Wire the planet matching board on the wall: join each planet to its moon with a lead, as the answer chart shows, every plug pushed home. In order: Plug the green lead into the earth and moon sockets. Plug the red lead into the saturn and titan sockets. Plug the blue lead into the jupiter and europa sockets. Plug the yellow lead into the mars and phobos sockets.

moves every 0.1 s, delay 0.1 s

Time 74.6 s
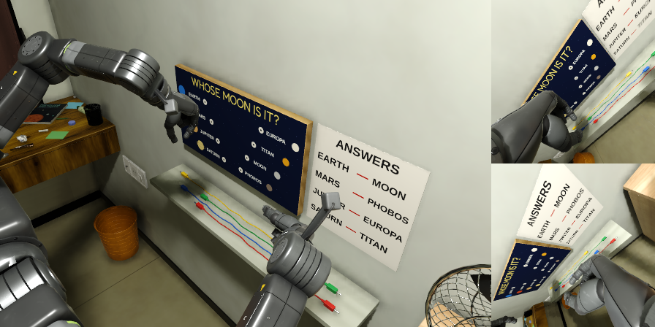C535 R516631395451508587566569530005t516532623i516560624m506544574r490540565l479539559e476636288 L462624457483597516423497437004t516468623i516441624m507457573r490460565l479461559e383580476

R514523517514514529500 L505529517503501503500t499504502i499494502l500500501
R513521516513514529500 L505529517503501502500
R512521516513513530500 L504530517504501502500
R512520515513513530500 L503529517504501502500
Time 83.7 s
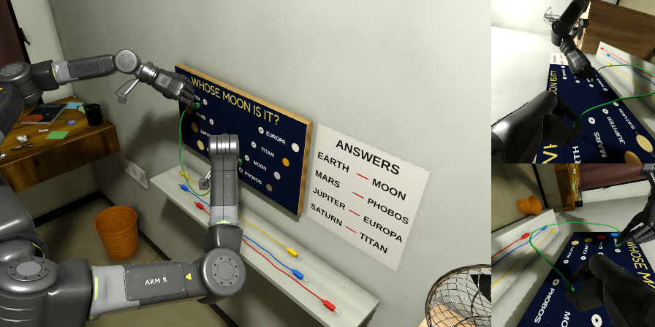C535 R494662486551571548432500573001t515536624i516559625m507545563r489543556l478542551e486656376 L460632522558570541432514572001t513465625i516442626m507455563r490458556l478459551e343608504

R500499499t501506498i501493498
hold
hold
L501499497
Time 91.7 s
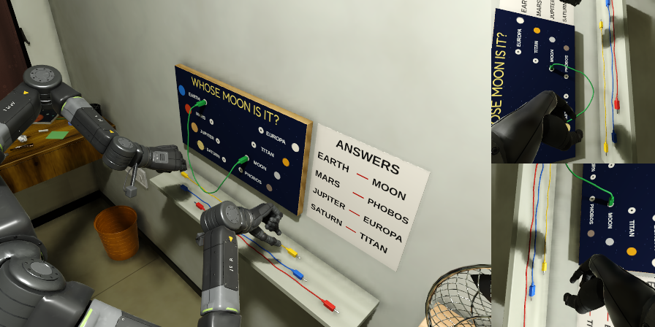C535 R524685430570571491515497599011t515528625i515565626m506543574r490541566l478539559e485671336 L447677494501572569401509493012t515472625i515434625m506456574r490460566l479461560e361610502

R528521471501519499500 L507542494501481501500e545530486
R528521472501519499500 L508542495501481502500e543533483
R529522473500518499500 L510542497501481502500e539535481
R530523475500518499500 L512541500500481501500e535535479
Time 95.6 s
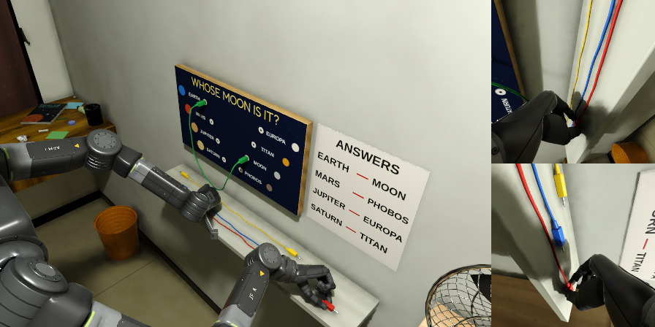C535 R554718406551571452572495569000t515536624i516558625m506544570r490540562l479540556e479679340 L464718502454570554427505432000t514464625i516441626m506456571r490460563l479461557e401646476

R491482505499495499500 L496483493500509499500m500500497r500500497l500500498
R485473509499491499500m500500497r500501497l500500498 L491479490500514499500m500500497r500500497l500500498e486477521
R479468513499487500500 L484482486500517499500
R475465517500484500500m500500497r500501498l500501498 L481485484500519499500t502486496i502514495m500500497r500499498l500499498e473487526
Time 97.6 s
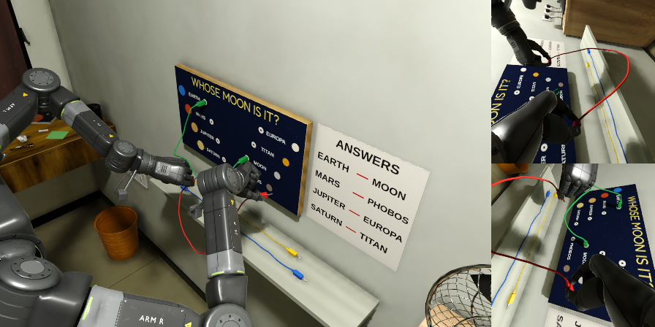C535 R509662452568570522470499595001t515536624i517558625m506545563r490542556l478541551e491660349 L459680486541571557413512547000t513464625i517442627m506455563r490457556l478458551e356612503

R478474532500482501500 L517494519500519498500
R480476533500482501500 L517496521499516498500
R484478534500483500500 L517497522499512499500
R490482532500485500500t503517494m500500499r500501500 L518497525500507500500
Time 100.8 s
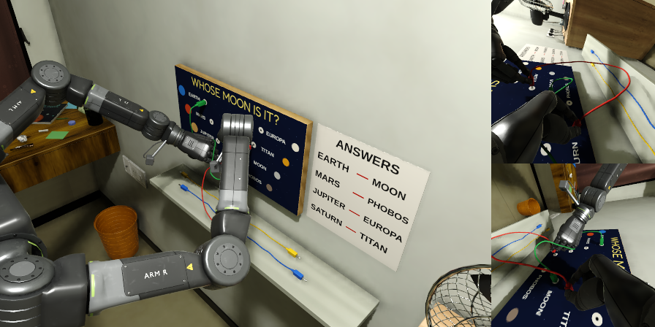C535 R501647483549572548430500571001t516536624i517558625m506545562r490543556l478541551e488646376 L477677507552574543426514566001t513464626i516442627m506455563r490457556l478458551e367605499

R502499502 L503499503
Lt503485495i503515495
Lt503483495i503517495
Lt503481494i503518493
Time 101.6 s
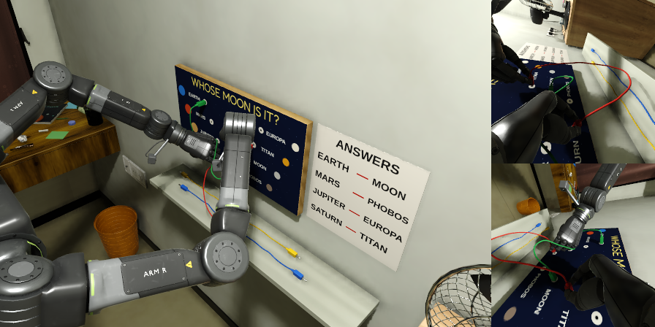C535 R502647484549572548430500571001t516536624i517558625m506545562r490543556l478541551e488645377 L478677509552574543426514566000t513464625i520443627m506455563r490457556l478458551e368606498

Lt503480494i499520493
R501499500t503523491i504476489 L501499500t505473489i504528488
R503499502t503525490i504475488 L502499502t504478492i503523491
R504499503t503526489i505474488 L503499504t504480493i502520492
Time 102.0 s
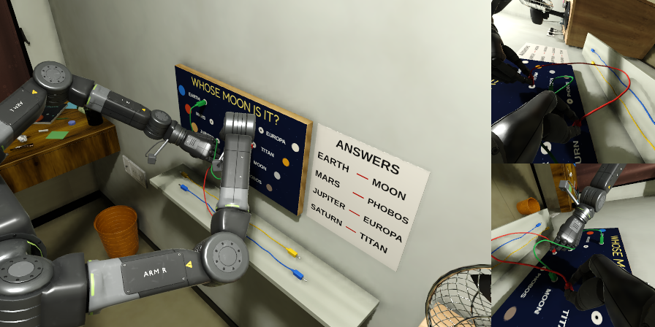C535 R502647484549572548430500571001t516536624i516558625m506545562r490543556l478541551e488645377 L478677509552574543426514566000t513464626i517442627m506455563r490457556l478458551e368606498

R506499503 L505499504t504477492i502522491
R507500504 L505500505t504474491i502525490
R508500505 L506501506t504472489i501528488
R509501505t501526489 L506501507t504469487i502530486
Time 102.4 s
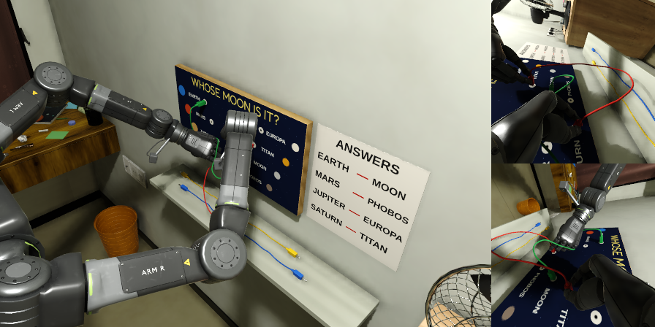C535 R502647485549572549429500571000t518536624i516557625m506545562r490543556l478541551e488644379 L479677510552574543426514566000t514464626i520443627m506455563r490457556l478458551e370606498

R510501506t500526489 L507501509t504467485i503533484
R510501506 L507501508i505533484
R508501504
hold
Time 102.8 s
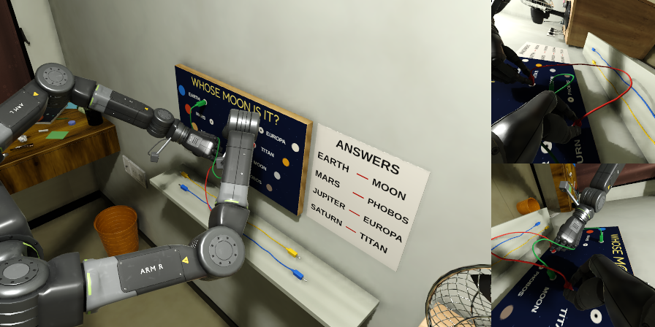C535 R503647486549573549429500571001t519535624i516557625m506545562r490543556l478541551e487644380 L480677510552574542426514566000t514464626i517443627m506455563r490457556l478458551e372606497

hold
R505501502t498519493i503482492 L503501505t505467486i506531485
R503501500t500506498i501495498 L500501502t503477491i503521491m500501503r500501502l500501501
R503501499t500499500i500501500 Lt502495497i500501498m500503505r500502506l501502505
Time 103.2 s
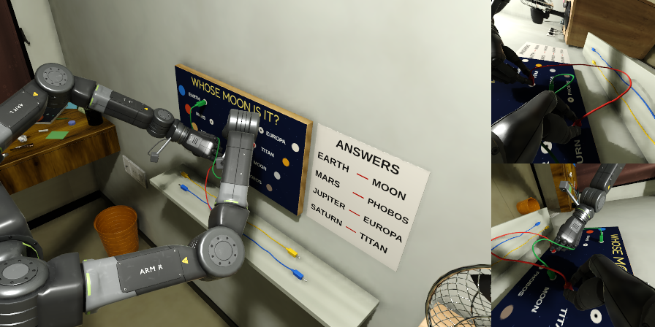C535 R503647486549572549429500571001t518535624i516557625m506545562r490543556l478541551e487644380 L479677510552574542426514566000t513464626i516443627m506455563r490457556l478458551e372607497

Ri500501500 Lt502507499i498492499m500503509r500501506l500501505
Rt500498500i500501500 Lt502508499i497492498m500501508r500501504l500501504
R499499497t500497500i500501500 L498499498t501509500i498493499m500499505r500500502
R491498488t499494500i499504500m500500502r500499502l500499501 L490496489t500504500i499497500r500500502l500500502
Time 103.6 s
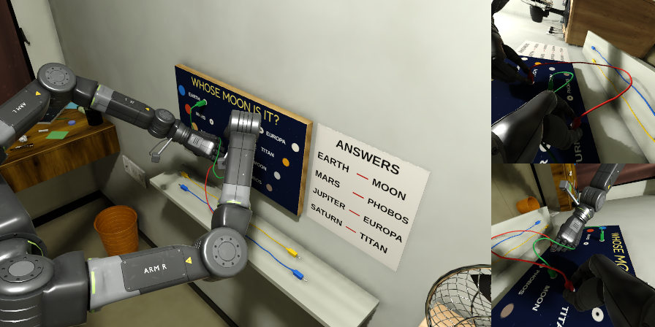C535 R505647486549572548430500571004t519533624i516561625m506545562r490543556l478541551e488644379 L480678511552574543426514566008t515470624i515436625m506458573r490459562l478460556e371607498

R484498477500501500500t498495500i499505500m500499505l500499503 L482494481t500501500m500499501r500500502
R483502468501507500500t497497500i499505500m500497506r500498506 L477494475501498500500t500499500i500501500r500500502l501500502
R487507463501514500500m500500505r500499504l501499505 L477495473501494500500
R495514463500518500500i500500499m500500504l501499504 L478498474500488501500r500501501e487493501
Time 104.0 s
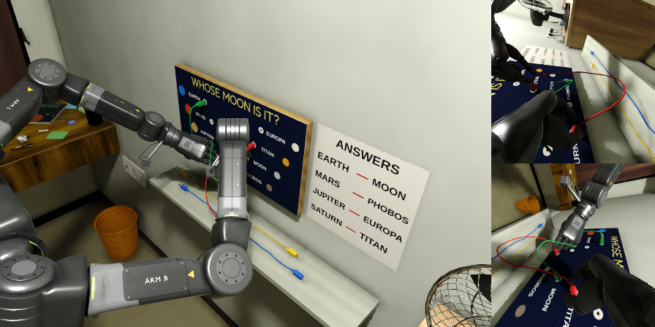C535 R499648476553572546435500576012t516528624i515567626m506543568r490541560l478540554e490648372 L473676504551574545425514564012t515472624i515434625m507457574r490459565l478460558e364604500

R502519465500519500500t499500500i500498500m500501504r500500502l500500503 L479501478500483501500r500501501l500501501e493493499
R507523468500520500500m500500502l500500502 L478505483501481501500e496498500
R510523470501520500500i500499500m500500502r500500502 L476507489501481501500e496507503
R511526471501520500500m500500502r500500502l501500501 L474512496501481502500e494519507
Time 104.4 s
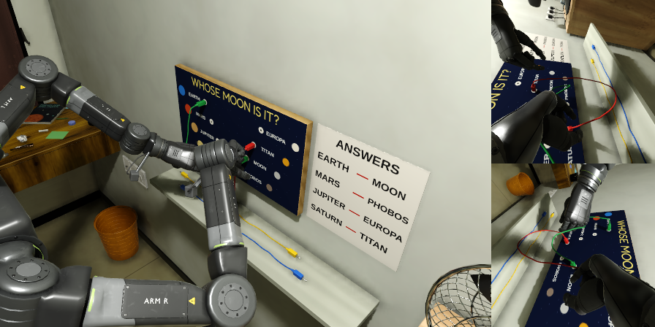C535 R501656462563571530458499591012t515528624i515566626m507544571r490541563l478539558e491655360 L463677496538574556411512545011t515472624i515434625m507457574r490460566l478461560e360602500

R513526473500520499500r500500502l501500501 L476514503501481502500e495526508
R515527475500520499500m500500502 L477517507501481502500e499525506
R516528477500520499500r500500501 L480518510501481502500e504518503
R518529478500520500500 L483518513501481501500e509512500
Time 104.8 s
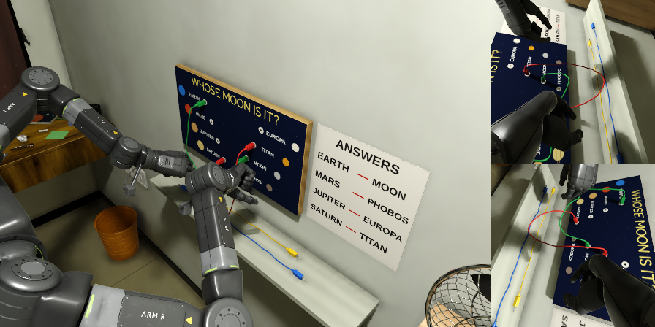C535 R507667450570571512486498599011t515528624i515566625m507543574r490541565l479539559e490662351 L453684498520574564402510519011t515472624i515434625m507457574r490460566l478461560e357611503

R518529479500520500500e494514491 L486518515501480501500e512512499
R519528480501520499500 L488517517502480501500
R519528481501520499500 L489518518502481502500
R520532482500520500500 L490520519501481502500
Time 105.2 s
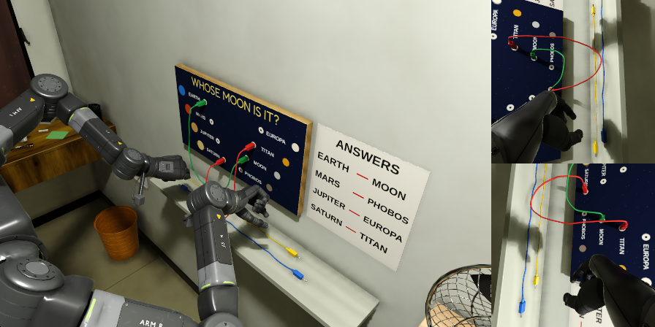C535 R515680441571570492514497599011t515528624i515566625m507543574r490541566l479539559e487668347 L447691505500573568401508491011t515472624i515434625m507457574r490460566l478461560e361616503

R521530484500520499500 L493518521501481501500
R521531484501520499500 L496519522501480501500e521514494
R522531486501520499500 L497519522501481502500
R523531488500520499500 L500519522501481502500
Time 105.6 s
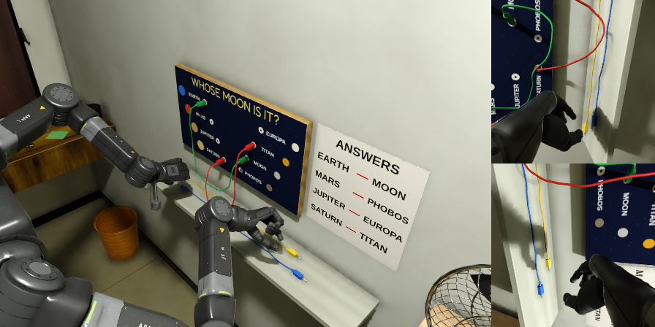C535 R524693433566570473542496591011t515528624i515566625m507543574r490541566l479539559e484674347 L444700514480572566407506464011t515472624i515434625m507457574r490460566l478461560e368623502

R523531490500519499500 L502519522502481501500
R523531493501519499500 L506519522502481501500
R522529497501518499500 L509518521501482501500
R518524503501513500500 L511516517501486501500
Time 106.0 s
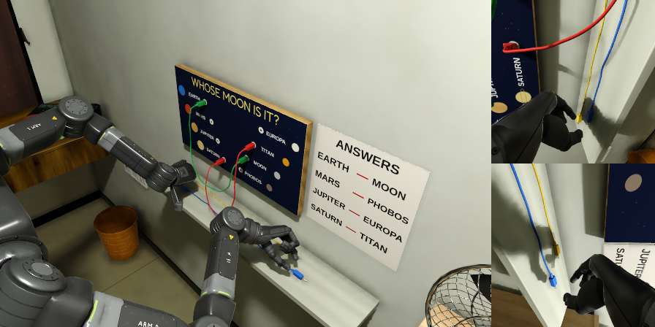C535 R534707429556570456565495575011t515528624i515566625m507543574r490541566l479539559e480678353 L444708523461570559420505441011t515472624i515434625m507457574r490460566l478461560e377631498

R514516507500507500500 L510513512501491500500
R508507505500503499500 L506506507
Re501496504
hold
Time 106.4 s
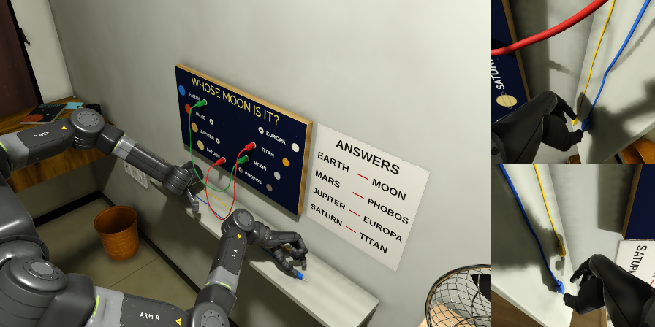C535 R539713431551570450573495568011t515528624i515566625m507543574r490541566l479539559e478679361 L448713528454570554427505432011t515472624i515434625m507457574r490460566l478461560e385638493

L499499499500500500500
hold
hold
hold
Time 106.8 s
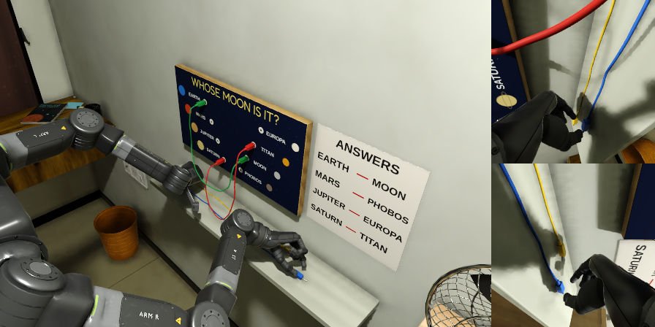C535 R539713431552570451573495568011t515528624i515566625m507543574r490541566l479539559e478678361 L448713528453570554427505432011t515472624i515434625m507457574r490460566l478461560e385638492

hold
R499498500
R499497501
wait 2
R499499499
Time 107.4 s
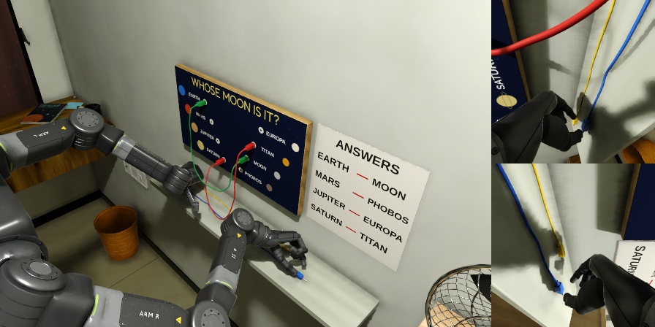C535 R539713431552570451573495569011t515528624i515566625m507543574r490541566l479539559e478678361 L448713528454570555427505432011t515472624i515434625m507457574r490460566l478461560e385638492

hold
R497502499 L499502499500498499500
R495508499501500501500 L498507498500495499500
R494512499 L498511497499495499500
R496512498 L499510498e506506495
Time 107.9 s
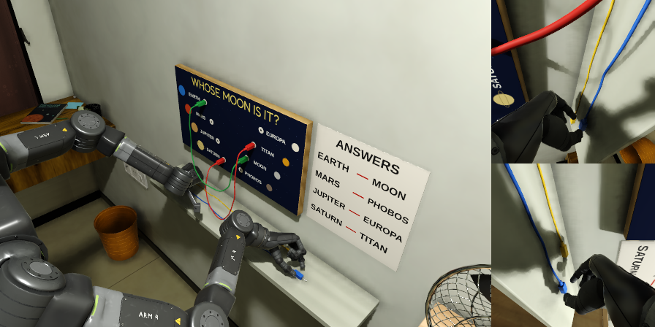C535 R538715431551571451573495569011t515528624i515566625m507543574r490541566l479539559e478679361 L448715527452570552430505429011t515472624i515434625m507457574r490460566l478461560e386639492

R498508499 L499506500
L499502500
L499500499500499500500
hold
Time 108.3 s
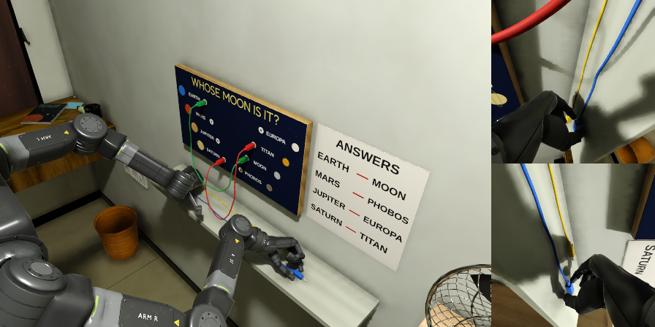C535 R537718431551571451573495568011t514528624i515566625m507543574r490541566l479539559e477680361 L447718527452571551431505428011t515472624i515434625m507457574r490460566l478461560e387641490

Rt501505500i500496500 Lt500495500i500505500
hold
Rt501506500i500495500 Lt500495500i500505500
Rt501505500i501495500 Lt500495500i500505500
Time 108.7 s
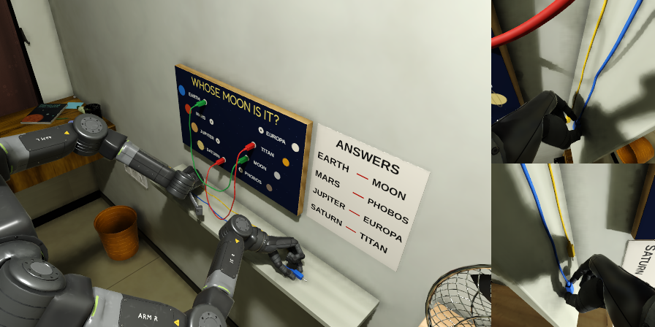C535 R537718431551571451573495569006t514532625i515562625m507543574r490541566l479539559e477680361 L448718527451571551432505427005t515468624i515439625m507456574r490460566l478461560e387641490

Rt501505500i501495500 Lt500496500i500505500
Rt501505500i501495500 Lt500499500i500502500
Rt501505498i500496498 Lt501493497i501507497m500500499r500500499l501500499
Rt502511496i502490496m500500497r500500498l500500498 Lt502487495i503513495m500500497r500500497l501500497
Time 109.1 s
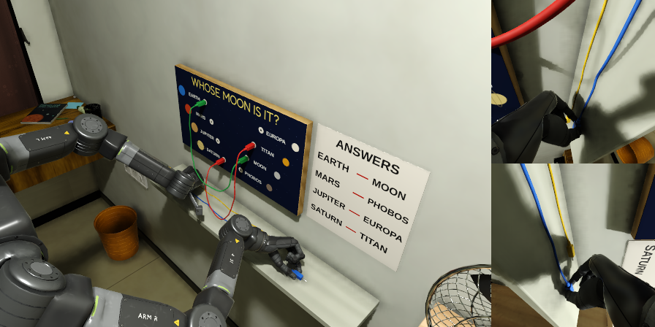C535 R537718431551571451573495569002t514535625i516559626m507543574r490541566l479539559e477680361 L448718527451571551432505427003t514466625i516441626m507456574r490460566l478461560e387641490

Rt502512495i502488495r500500497 L499499500t502483493i503517493
Rt502507498i501493498m500500497l500500497 L499499500t502483494i503516494m500500497r500500497l501500497
R498495500500499500500m500500497r500500497 L498494498500502500500m500500497r500500497l501500497
R495487501500497500500m500500497r500500497l501501498 L497486494500505499500m500500497
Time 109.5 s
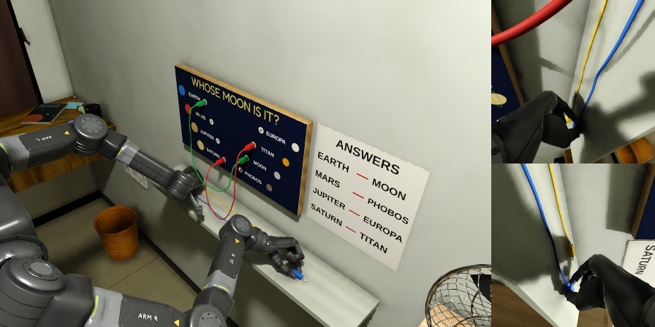C535 R537718431551571451573495569001t514535624i516559625m507544571r490541563l479539557e477680360 L448718527451571551432505427000t515464624i517442625m507456571r490460562l479461556e387641490

R491478501501494500500m500500497l501501498 L493481487501510499500m500500497r500500497l500500498
R487470502501489500500t501508498m500500497r500500497l500501498 L485481480501515499500
R485466503501485500500 L479484475500518499500m500500497r500499497l500499498e472478518
R484464505501483499500m500500497r499501498l500500498 L476486473499518499500e471479516
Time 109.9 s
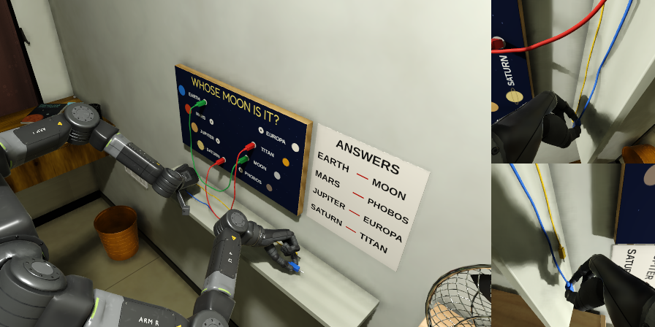C535 R534709432556571458564494577001t515535624i516559625m507544567r491541559l479541554e478679356 L444711521461571559420507440000t515464624i518442625m507456567r490460559l479461554e381635495

R483465506501484500500t501509497i501492497m500500497r499501498l500501498 L478487472499518499500t503485495m500500497e470487514
R483465507501483500500t501507498i501493498 L480484472500519499500r499499499l500499499e465494514
R483466508501483500500t501508498m500501498r500501499l500501499 L486480474500519499500e468493511
R483465508501483500500 L493475477500519499500m500499498r500499499
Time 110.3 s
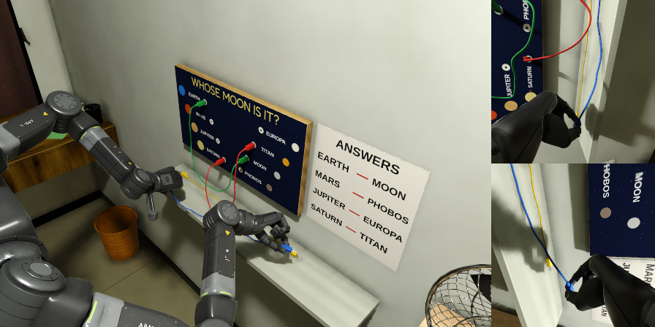C535 R527695435565571474543493590001t515535624i516559625m507544564r490541557l478542552e482675349 L436705510480572567407508463000t515464624i518442625m507456564r490459557l479459552e367629502

R484465509501484500500t500507498r500501499l500500499 L501472479500519499500
R484466509501483501500 L505471481500519499500m500499499r500499499l500499499
R484466510501483501500 L508470484500518499500
R484466511501483500500t501508497i501492497 L509470485499518499500e484478502
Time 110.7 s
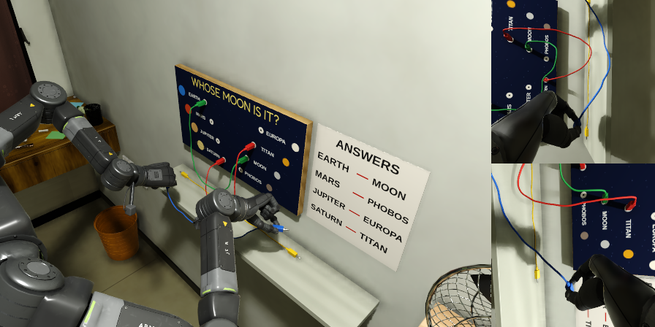C535 R521681440569572492521492598002t514535624i516559625m507545563r490542556l478542551e486670346 L438694502500572570401509490001t515464624i518442625m507455562r490458556l478459551e358622504

R484466512501483500500t501507498i501493498 L510470485499519499500e483477500
R484467512501484500500t501508498i501492498 L509470485500519499500e484479499
R484466513502483500500t501507498i501493498 L510469485500519499500
R485467513502483500500 L510470486500519499500t504484495r500499500
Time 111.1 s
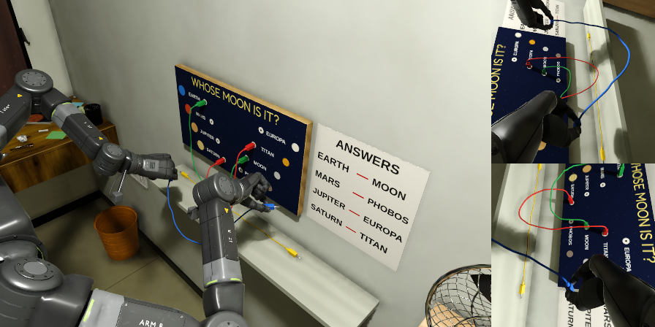C535 R514667446569572509497490599002t514535624i516559625m507545563r490542556l478542551e489664346 L443682495519572567402511516001t515464624i518442625m507455562r490458556l478458551e351614505

R486468513501483501500t501508497i501492497 L511470487500519499500
R486467514501483501500t501508498i501493498 L512470489500519499500
R486468516501483500500t501509497i501492497 L516472494499519499500
R486469517502483500500t502511497i502490497r500501500 L519476502499519499500e497478493
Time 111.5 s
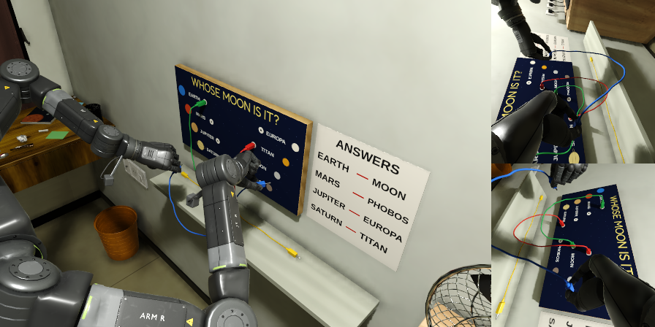C535 R508654453564572527473489596002t514535624i516559625m507545563r490542556l478542551e492657348 L448670490537571560410511542001t516464624i518442625m507455562r490457556l478458551e345606504

R487469519502483500500t502513496i502488496 L523481511500519498500e504478492
R489469519501483500500t502514495i502487495 L524487518500519498500
R491469521501484500500t502515495i502485494 L523492523499517499500
R492472523501484500500t502516495i503484494 L522494527499514499500
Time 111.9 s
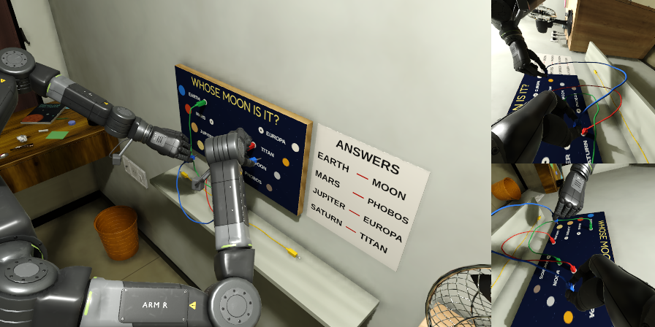C535 R503642462556571543450487586001t514536624i516558625m507545563r490543556l478542551e494651355 L459663495553570547425513565001t516464624i518442625m507455562r490457556l478458551e346597500

R495476524501484500500t502516494 L521496528500509499500
R500482523501486500500 L519498528
R504488519501491500500 L515499524
R506493515501496500500 L512498519
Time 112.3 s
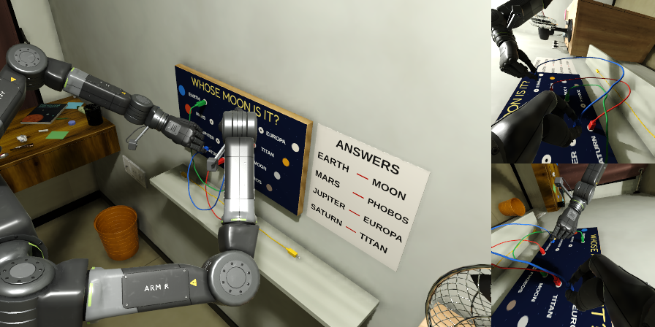C535 R502633472545571554434487573001t514536624i517558625m507545563r490543556l478542551e493644365 L468662507558570541432514572001t517464624i518442625m507455562r490457556l478458551e356594498

R506496509 L507498511
Rt502511497i501489496 L502498505
Rt502506499i500494498
hold
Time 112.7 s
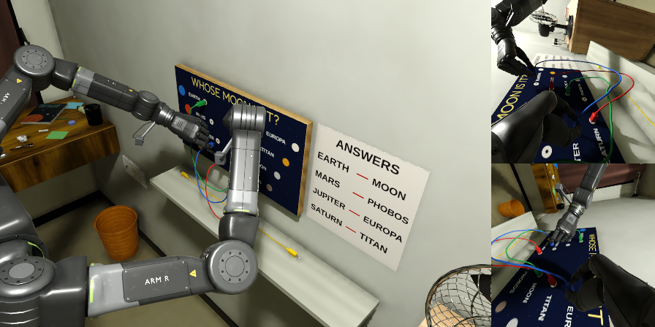C535 R504632476544570555432486572001t514535624i516558625m507545563r490543556l478542551e492642370 L471662512558570541432514572001t517464624i518442625m507455562r490457556l478458551e360594497

Rt502507498
hold
hold
R500500499 L500499499
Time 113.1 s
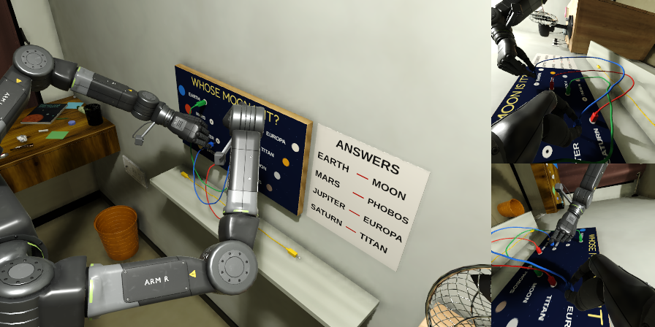C535 R504632476545570555432486572002t515535624i516559625m507545563r490543556l478542551e492642370 L470662512558570541432514572001t517464624i518442625m507455562r490457556l478458551e360594497

hold
hold
R499499498
hold
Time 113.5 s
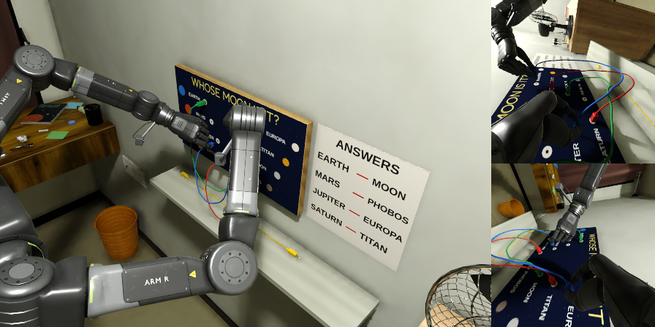C535 R504632476545570555432486572002t515535624i516559625m507545563r490543556l478542551e492642370 L471662512558570541432514572001t517464624i518442625m507455562r490457556l478458551e360594497

hold
hold
L499499499
R501498501499501502500
